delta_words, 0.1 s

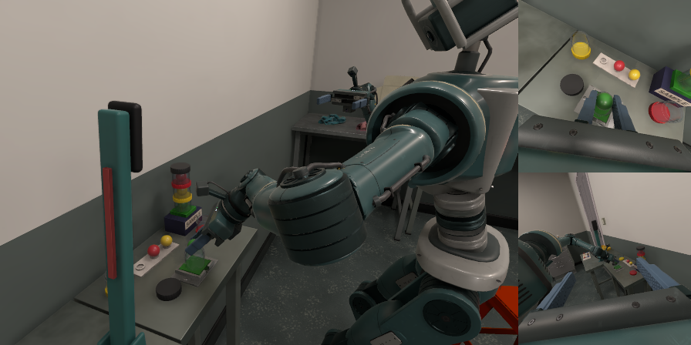R 248 138 932, -65 7 -75, -76 1 65, 110. L -134 409 557, -67 74 5, 7 -1 100, 28. Base. Camera 1301, 1 38 93, 100 -4 0

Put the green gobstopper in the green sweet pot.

L right 0 tipaway 0 close 5
